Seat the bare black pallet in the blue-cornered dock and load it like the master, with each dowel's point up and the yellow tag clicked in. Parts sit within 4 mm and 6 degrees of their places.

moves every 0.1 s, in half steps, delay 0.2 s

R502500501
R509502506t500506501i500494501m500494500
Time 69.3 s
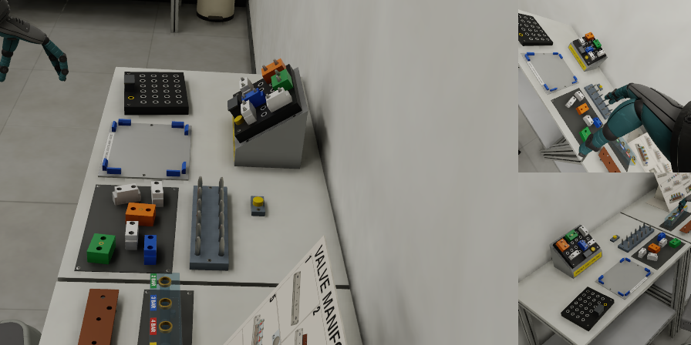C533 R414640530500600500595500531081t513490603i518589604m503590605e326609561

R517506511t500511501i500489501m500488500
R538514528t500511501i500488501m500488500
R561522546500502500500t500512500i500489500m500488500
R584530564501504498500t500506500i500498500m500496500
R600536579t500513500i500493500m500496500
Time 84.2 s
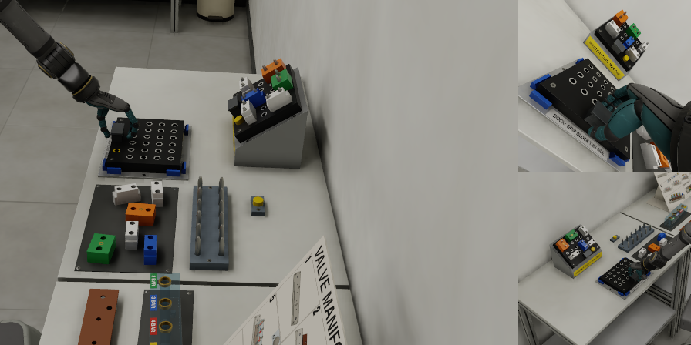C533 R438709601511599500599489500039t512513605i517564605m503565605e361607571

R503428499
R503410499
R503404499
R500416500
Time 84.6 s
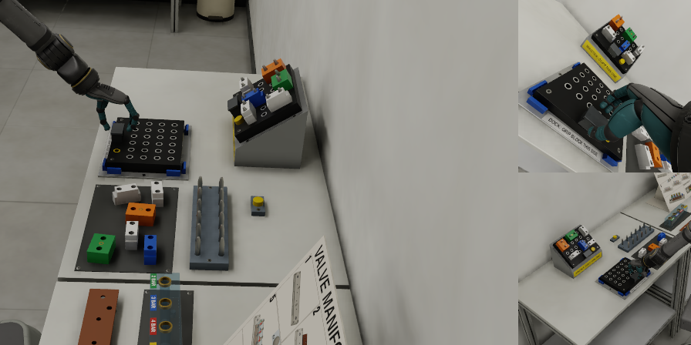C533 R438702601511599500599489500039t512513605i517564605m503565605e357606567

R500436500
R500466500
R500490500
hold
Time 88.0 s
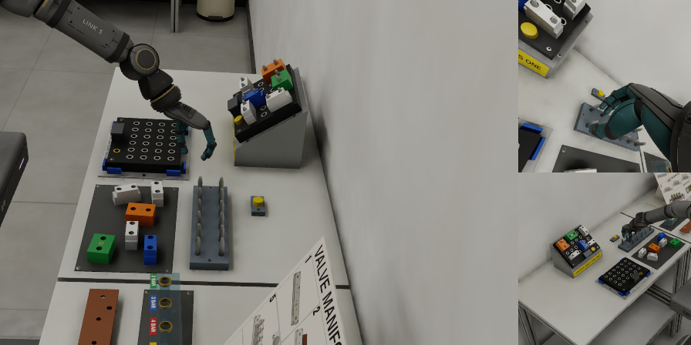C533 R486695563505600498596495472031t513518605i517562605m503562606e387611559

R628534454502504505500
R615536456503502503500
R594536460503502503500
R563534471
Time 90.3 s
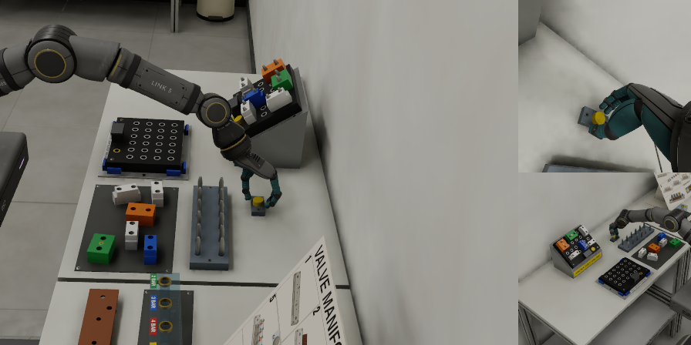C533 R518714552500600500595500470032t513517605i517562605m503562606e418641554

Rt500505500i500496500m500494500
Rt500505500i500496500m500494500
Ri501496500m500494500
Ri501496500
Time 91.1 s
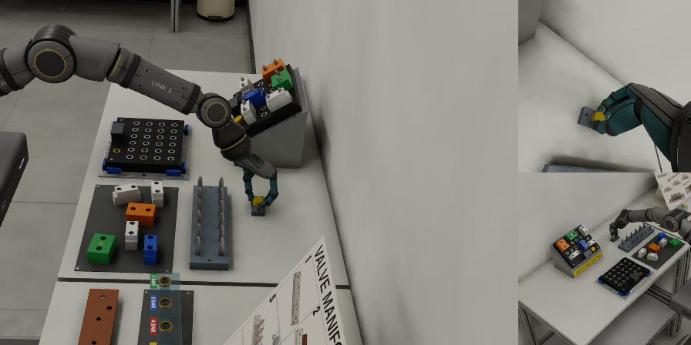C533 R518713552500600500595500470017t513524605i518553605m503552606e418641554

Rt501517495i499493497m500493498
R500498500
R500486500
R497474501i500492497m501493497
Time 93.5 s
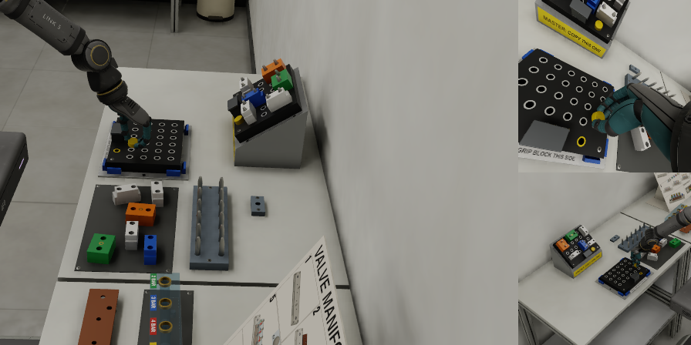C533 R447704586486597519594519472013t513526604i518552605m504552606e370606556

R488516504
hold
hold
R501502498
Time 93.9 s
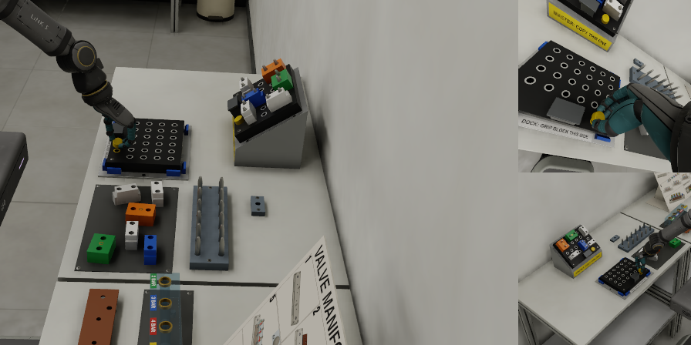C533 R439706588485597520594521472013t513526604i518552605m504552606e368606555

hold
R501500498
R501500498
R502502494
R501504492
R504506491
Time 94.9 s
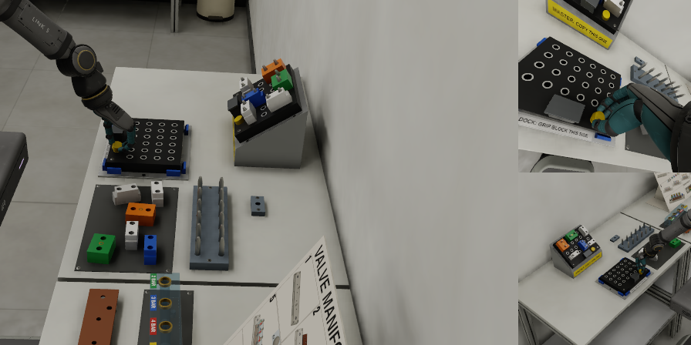C533 R439707587484597520594521472013t513526604i518552605m504552606e368606555

R492504510467500474500
R494502509473500476500
R497502507483500484500
R499502502490500492500
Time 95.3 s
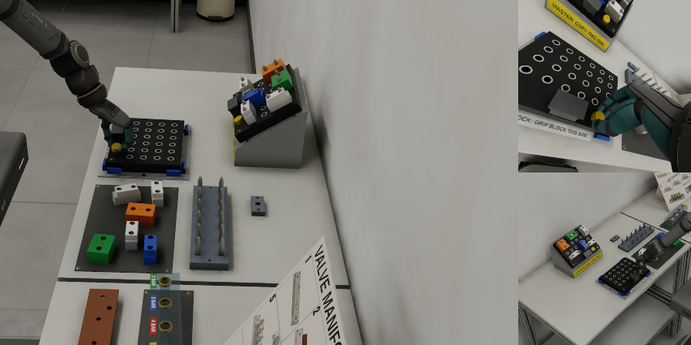C533 R439708587495600506595507470013t513526604i518552605m504552606e369606556

hold
Rt502519494i499490497
hold
hold
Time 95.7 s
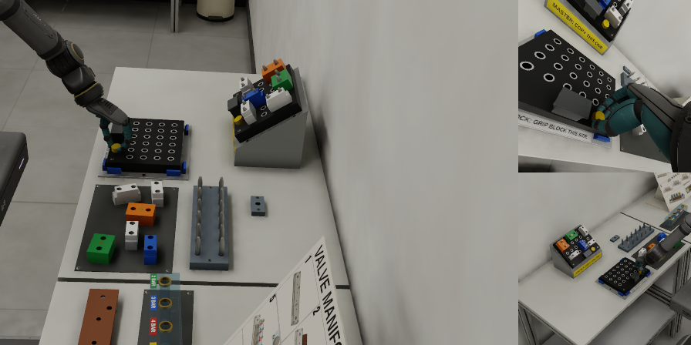C533 R439709588500600500595500470013t513526604i518552605m504552606e370606558

R502502501
R503506499
R501510498
R501512498
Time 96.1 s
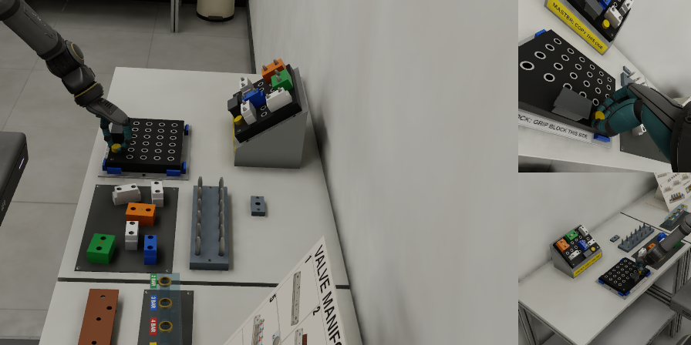C533 R439709588500600500595500470013t514526605i519552605m504552606e370606558

R501514498
R501516498
hold
hold
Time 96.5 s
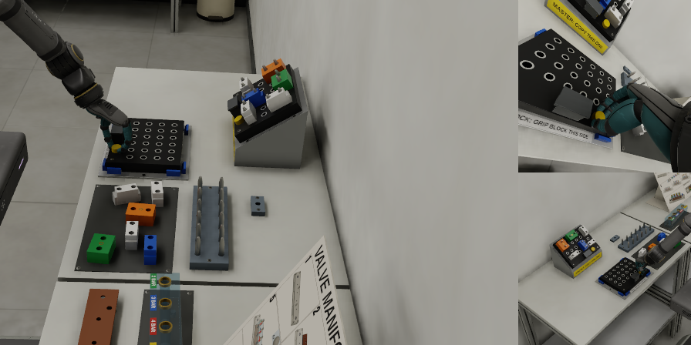C533 R439709588501600500595499470013t514526605i518552605m504551606e370606559

R500508500
R500502500
R500498500
R501494498
hold
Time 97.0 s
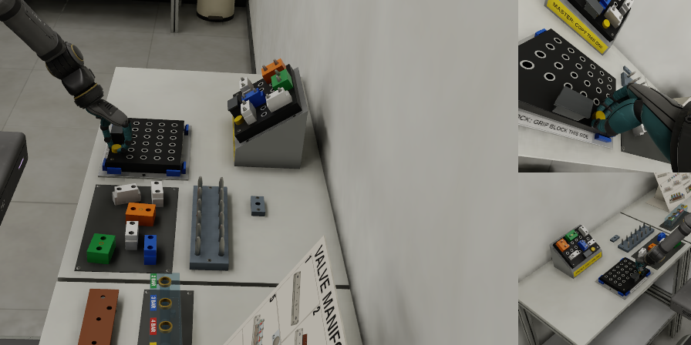C533 R439709588501600500595499470013t514526605i518552605m504552605e370606559

hold
hold
hold
Rt500515495i499492497m500493497
R501500498t500505499i500497499m500498499
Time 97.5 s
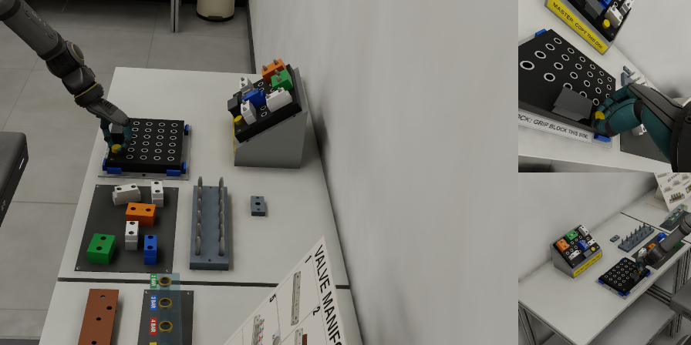C533 R439709588500600500595500470015t514525605i519553605m504552606e370606558

Rt500499500i500501500m500501500
R501498498t500499500i500501500m500501500
R500496500t500498500i500502500m500502500
R500490500t500498500i500502500m500502500
R500480500t500494500i500506500m500507500
R505468498t499493499i499507500m500507499
R520458493t499495499i499505500
R541452489500502500500
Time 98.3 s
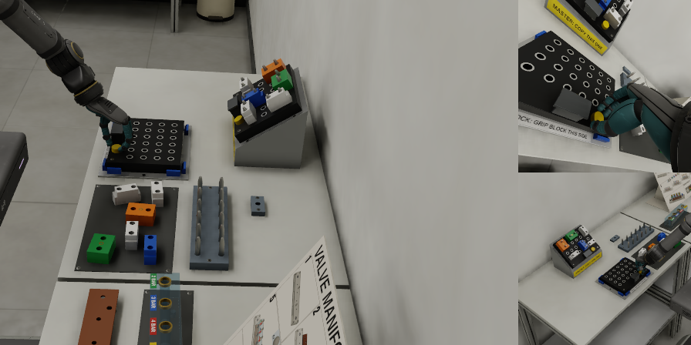C533 R438708588500600500595500470022t514522605i519556605m504556606e369606558

R575456479
R607464470500504500500
R628476454500506500500
R634486444501506498500
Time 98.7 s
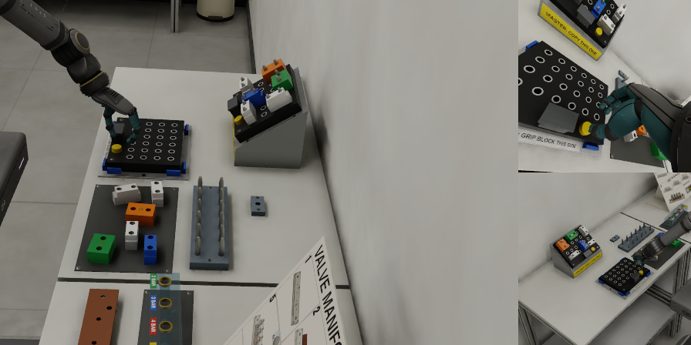C533 R443701587500600500595500470031t513517604i518561605m504561605e367606556

R632492428501506498500
R626496417501506498500
R614500404501506498500
R604502397501506498500
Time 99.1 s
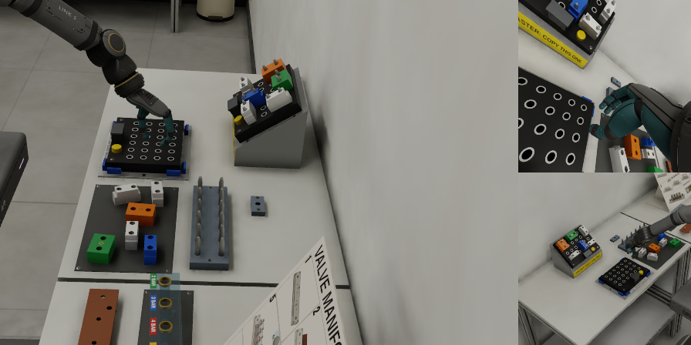C533 R463698580500600500594500467032t513517604i518561605m504561605e378608559

R588504399501506498500
R570508412
R547512437499504497500
R526516461
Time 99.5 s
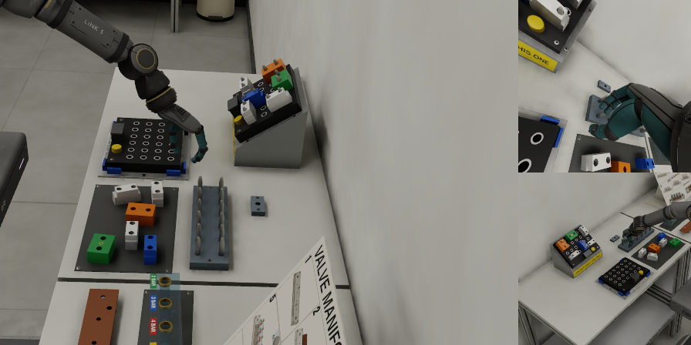C533 R481698565499600500593501464032t513517604i518561605m504561605e388612558

R512514481
R505508493500500500500
hold
hold
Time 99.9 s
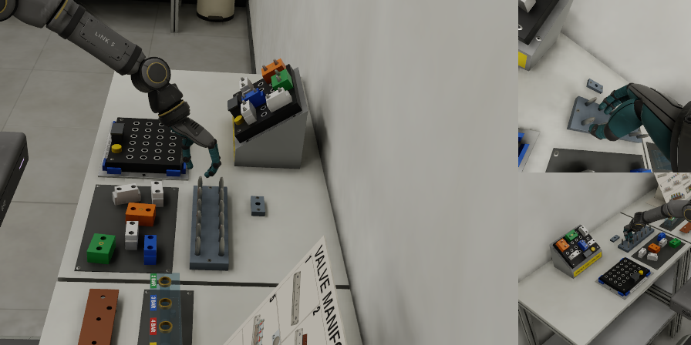C533 R487700557500600500592500462032t513517604i518561605m504561605e393615557

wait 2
R501510498t499504500i500495500m500495500
R501520498
R500534500i500495500
R500540500t500503500i500496500m500496500
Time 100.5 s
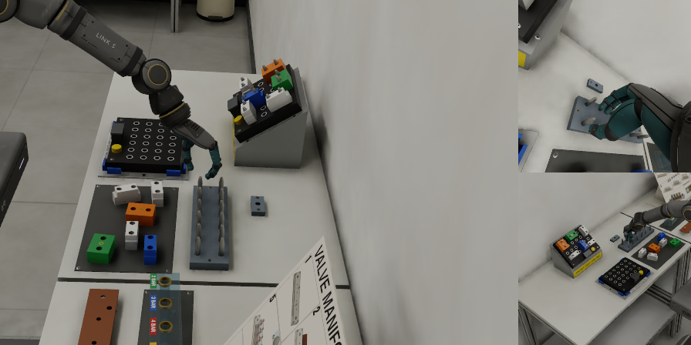C533 R487701557500600500593500462030t513518604i518561605m504561605e394615557

R500542500t500503500i500497500
R501536498
R501524498t500499500m499500500e513508501
Rt500504499i500496499m500498499e508504497
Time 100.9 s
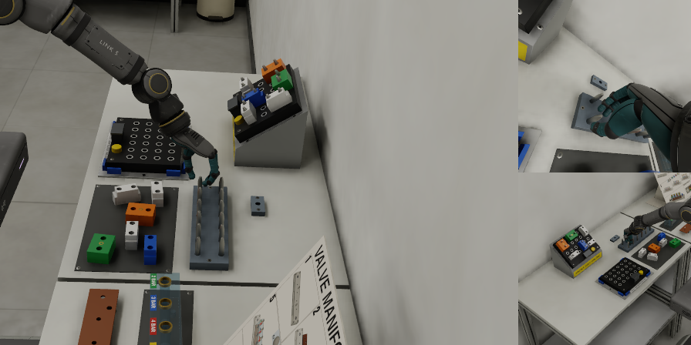C533 R487707557500600500593500462020t513522604i518555605m504555605e396617558

Rt500501500i500499500m500499500
R500500500t500502500i500498500
Rt501508498i500495498m500497499
Rt500500501i500500499m500500501
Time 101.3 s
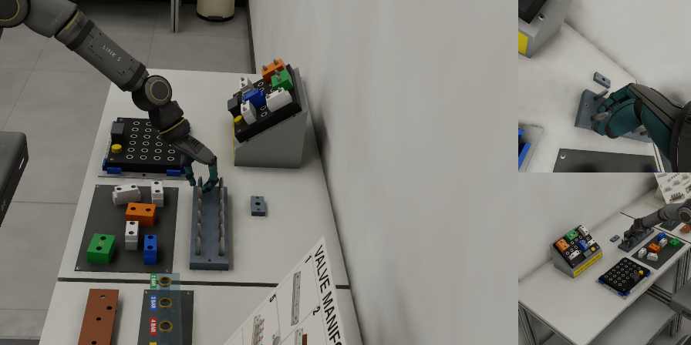C533 R487710557500600500593500462016t513525604i518552605m503553605e398618558

Rt500500501i500499501m500498501
Rt499500502i500500502m500496501
Rt500504501i500498501m500494500
Rt500505500i500494500m500494500
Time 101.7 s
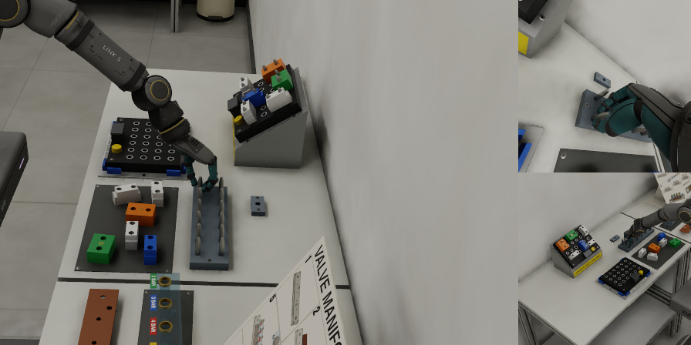C533 R487710557500600500593500462013t513526604i518551604m503552605e398618558

Rt500507500i500494500m500494500
Ri500496500m500495500
Rt500506498i500497498m500499499
hold
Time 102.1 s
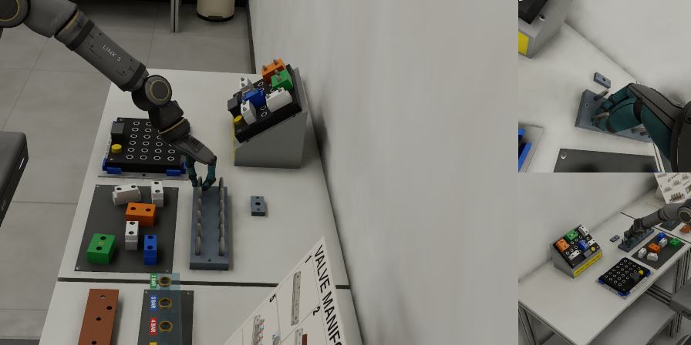C533 R487710557500600500593500462005t513530605i518548606m503546606e398618558

Ri499497498
R501488498t501504498
R499474502
R495460513
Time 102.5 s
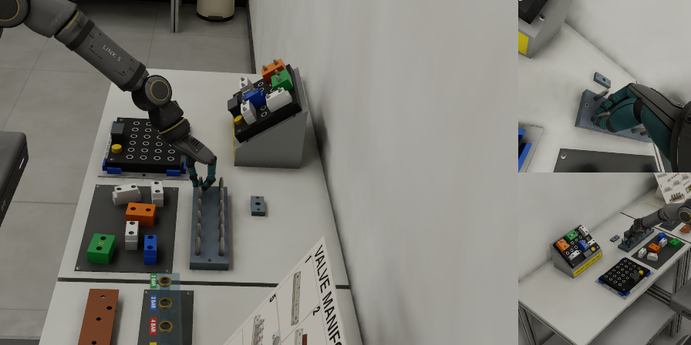C533 R487710557500600500593500462003t512531605i518548606m503545605e398618558

R487454532504500501500
R475456563507500505500
R460464594509500506500
R449474615510500508500
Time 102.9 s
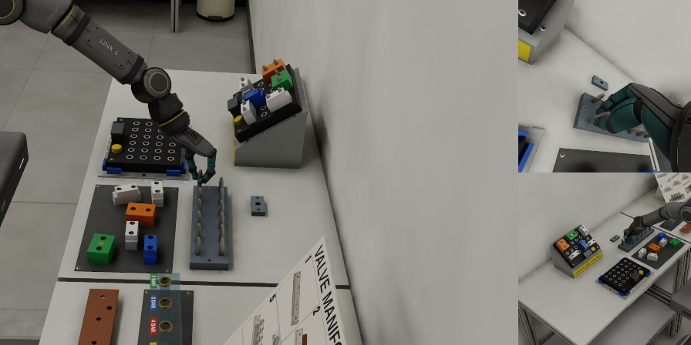C533 R486705559500600500593500462003t512531604i517548606m503545605e395616558

R441484627512500509500
R433490628513500510500
R429494629513500510500
R425498623514500508500
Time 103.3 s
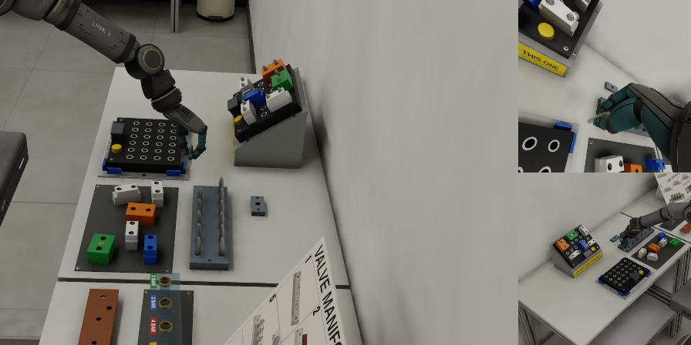C533 R479700575497600505592505462003t512531604i517548606m503545605e390613560

R421500617512500507500
R420500608512500507500
R419500599512500509500
R422502592512500509500
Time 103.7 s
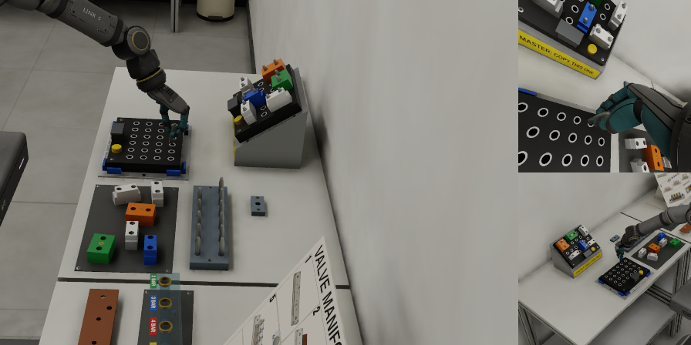C533 R467700595492599513592512463003t512531604i517548606m503545605e386612563

R426504582510500508500
R434506573509500506500
R443506561507500505500
R459512542505500504500
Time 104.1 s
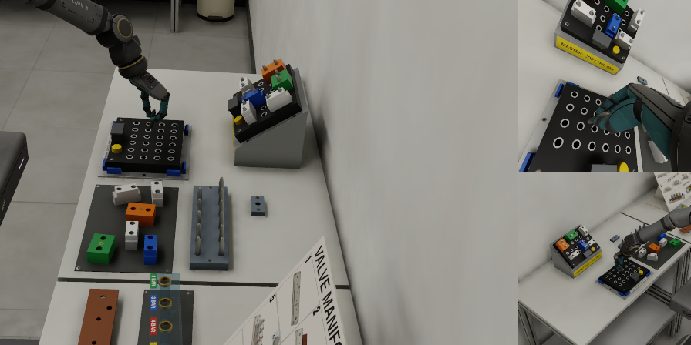C533 R455700610488598518591518464003t512531604i517548606m503545605e382611566

R475516524
R490516509
R497510503502500501500
hold
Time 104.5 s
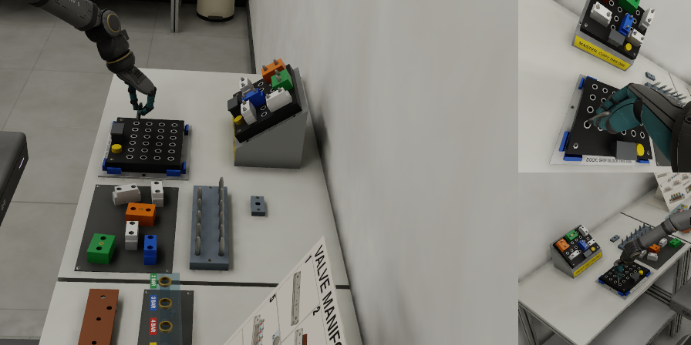C533 R447702618486597521591521464003t512531604i517548606m503545605e381611568

hold
hold
R500500494501500498500
R499502491500500496500
R500504489
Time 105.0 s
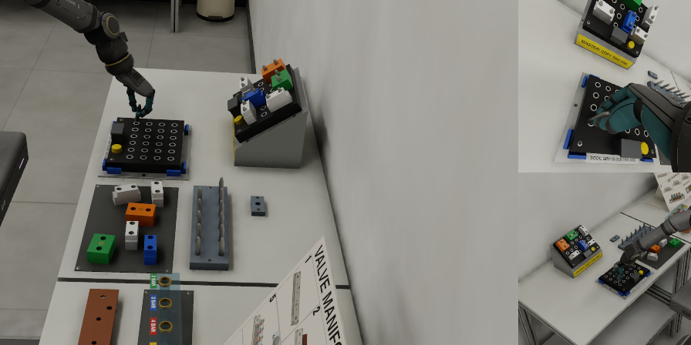C533 R446703619486597522591521464003t512531604i517548606m503545605e381611568

R501506492498502495500
R499506497490500492500
R496504505479500487500
R490502513469500481500t502504499i500495498
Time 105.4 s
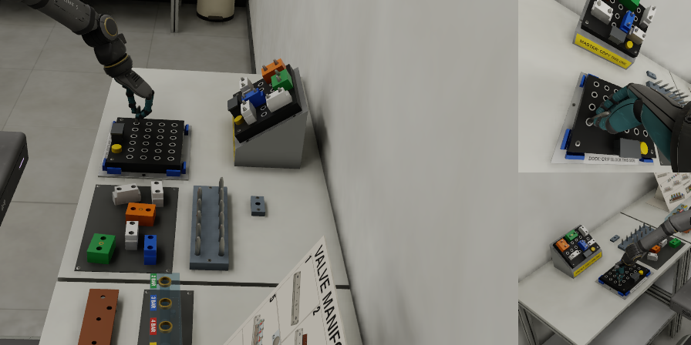C533 R446704618488597521591519464003t512531604i517548606m503545605e380611568

R491502516466500478500
R492506514471500480500
R496508509482500486500
R499512504
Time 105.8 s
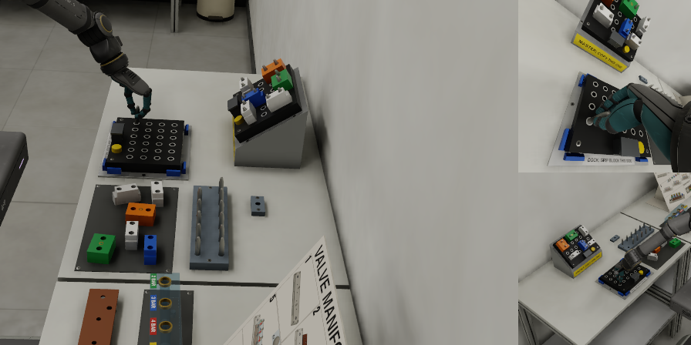C533 R445705619496600508592506462003t513531604i518548605m503545605e380612572

R500512500
R501510498498500499500
hold
hold
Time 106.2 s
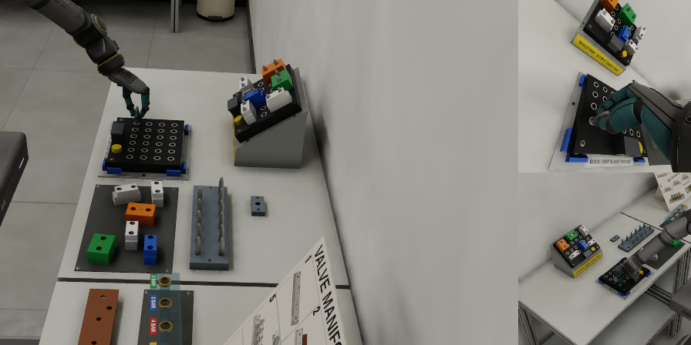C533 R445706620503600500592498462003t513531604i518548605m503545605e381614576

hold
R501498498t501503499i500497499m500501500
Rt500501500i500499500m500501500
R501496498t500499500i500501500
R501492498t500499500i500501500m500501500
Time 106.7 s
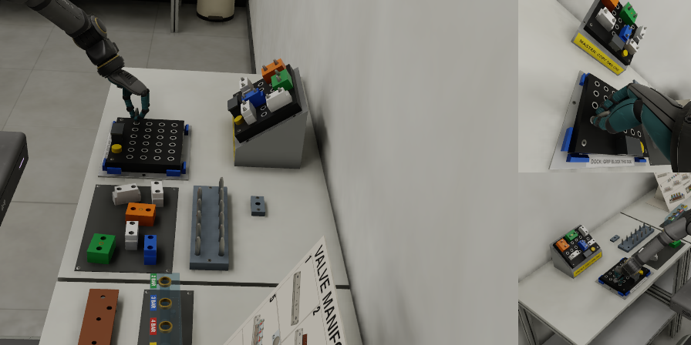C533 R445707620503600500592497462003t513531604i518548605m503545605e381614576

R501482498t500498500i500502500m500502500
R501466498t500497500i500503500m500503500
R504440495t500496500i500504500m500506500
R509418488m500506500
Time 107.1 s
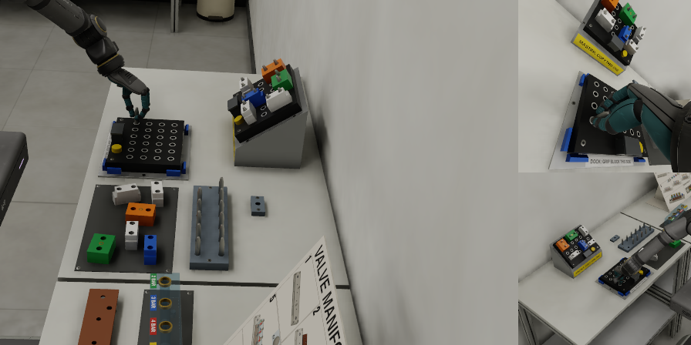C533 R445706620503600500592497462007t513529604i518549605m503547605e381614576

R526414467
R546428443
R568454417
R584476398
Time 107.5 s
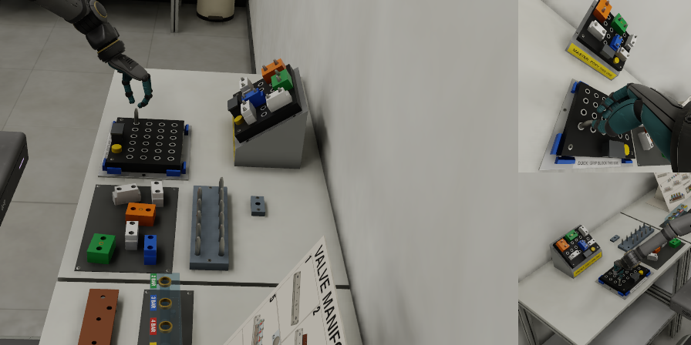C533 R446696619503600500592497462015t513525604i518553605m503553605e378611571

R593490386499500502500
R597496382
R598498380
R598500380
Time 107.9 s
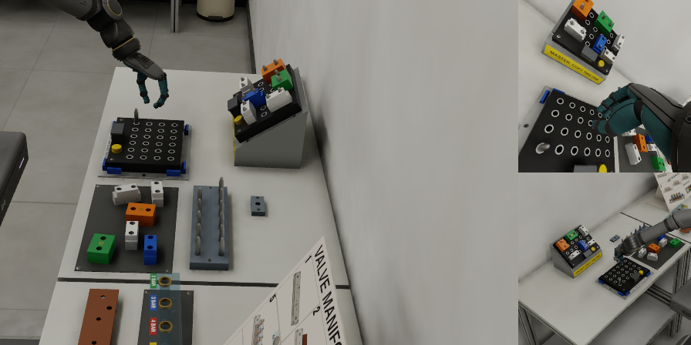C533 R458690605502600500592498462016t513525604i518553605m503553605e378610566

R598500380502500501500
R598500378
R598498378
R598500380
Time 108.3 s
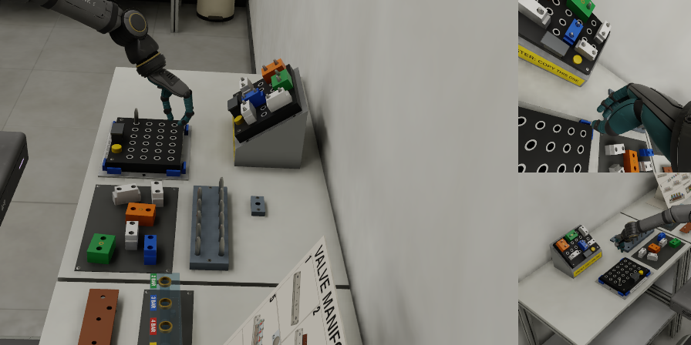C533 R473690587501600500593499462016t513525604i518553605m503553605e383611563

R593508386500500500500
R583522400
R564546422
R544568444
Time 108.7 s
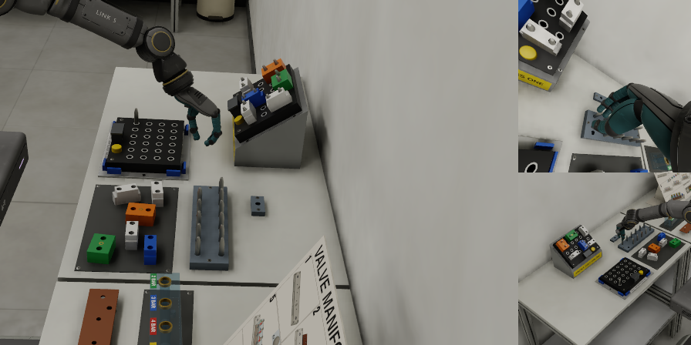C533 R489690568500600500593500462016t513525604i518553605m503553605e392614560

R523582468
R511582483
R505572493
R501556496
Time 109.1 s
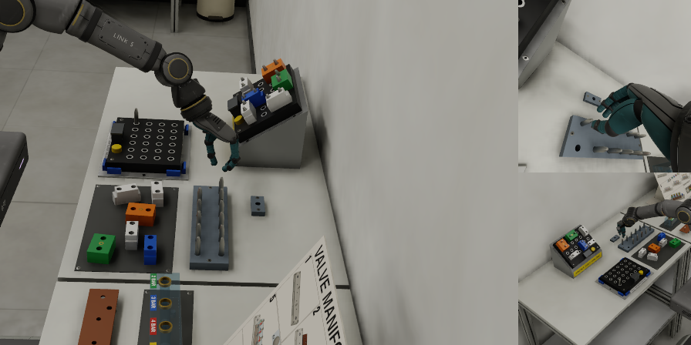C533 R497699558500600500593500462016t513525604i518553605m503553605e401620557

R501536498
hold
hold
hold
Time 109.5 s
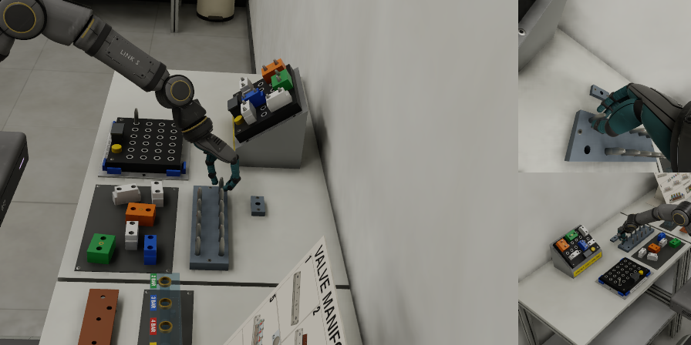C533 R498709557500600500593500462016t513525604i518553605m503553605e404623559

hold
Rt500503500i500497500m500498500
Rt500505500i500495500m500495500
Rt500505500i500494500
Rt500505500i500494500m500495500
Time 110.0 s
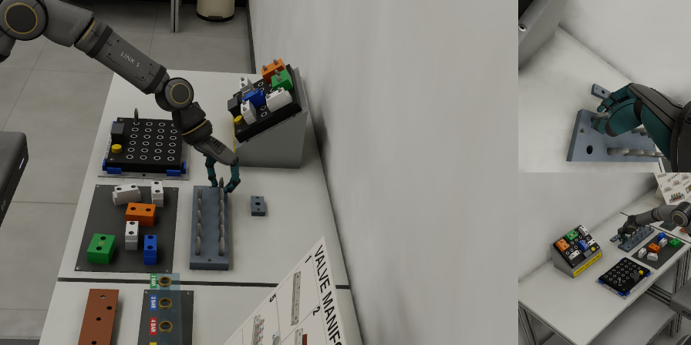C533 R498710557500600500593500462015t513526604i518553605m503553605e405624559

Rt500505500i500494500m500495500
Rt500499500i499499499m500495500
Rt500499500m500495500
Rt501505498i499495498m500500499
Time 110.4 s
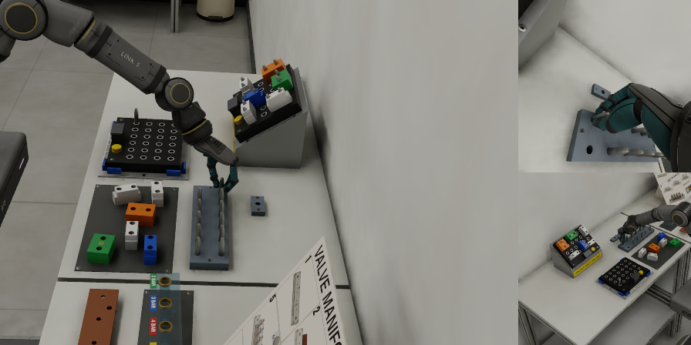C533 R498710557500600500593500462005t513530605i518548606m503547605e405624559

R500498500t501509498i500494499
R500486500t501508498
R499472502
R491460512t501505499m500499500
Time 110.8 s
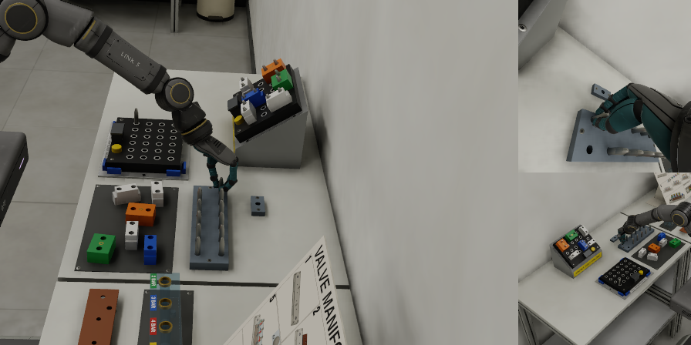C533 R498710557500600500593500462004t513530605i518547606m503545605e405624559

R480452529503500503500e474476494
R461456560507500505500e465472501
R442464585509500506500
R428476605510500506500
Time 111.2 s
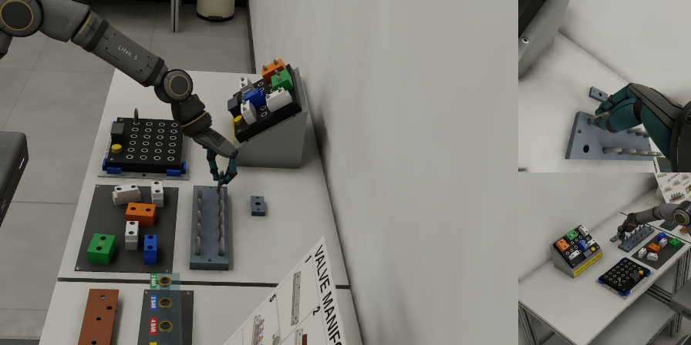C533 R497705559500600501593500462003t512530605i518547606m503546605e402621559

R418484614512500509500
R411490615513500510500t501507498i499494498
R407494614513500510500
R403498608513500510500
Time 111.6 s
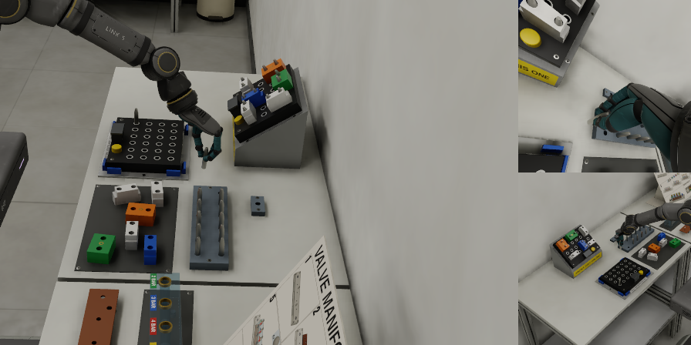C533 R487700574497600506592505462003t512530605i518546606m503545605e395617561

R402498601512500509500t502507498
R401500592512500509500
R404500584512500509500
R407502575510500508500
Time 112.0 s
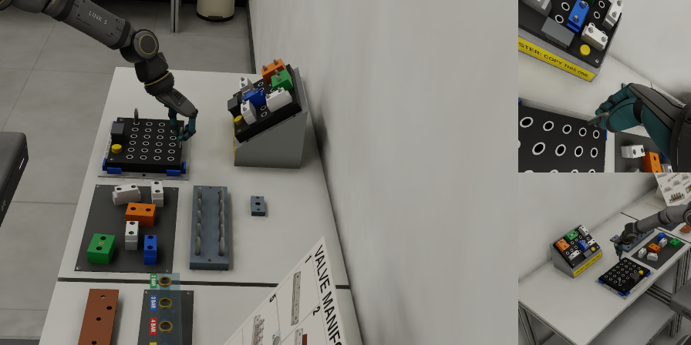C533 R472700591492599513592512463003t512531605i518546606m503545605e387613564

R412504568510500508500t502506498
R420506560509500506500
R431508550509500506500
R452512535
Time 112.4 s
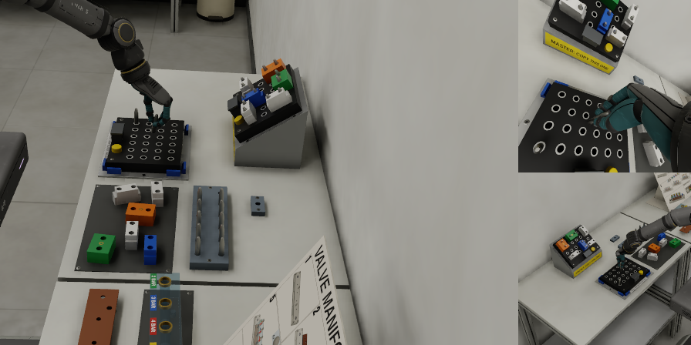C533 R456700604489598518591517463003t512531605i518546606m503545605e381610564

R470516520
R488514508
hold
hold
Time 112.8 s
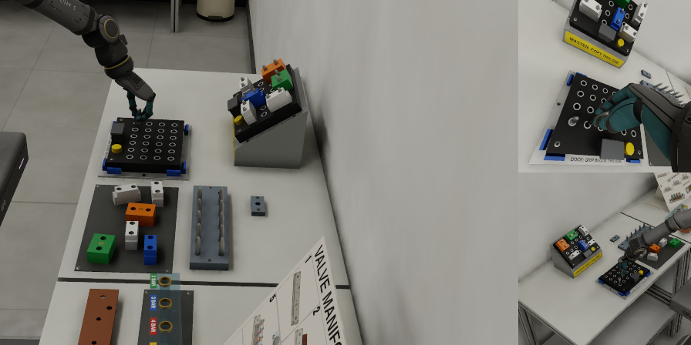C533 R447702611487597521591520464003t512531605i518546606m503545605e378609565

hold
hold
R500502494500502494500
R499504491498504488500
R499506491498502488500
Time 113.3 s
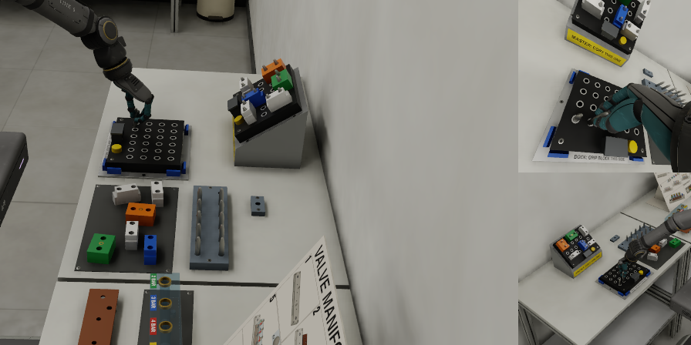C533 R447703612486597521591521464003t512531605i518546606m503545605e378609565

R500506494
R500504500491500490500
R496504505482500486500
R491504512469500481500
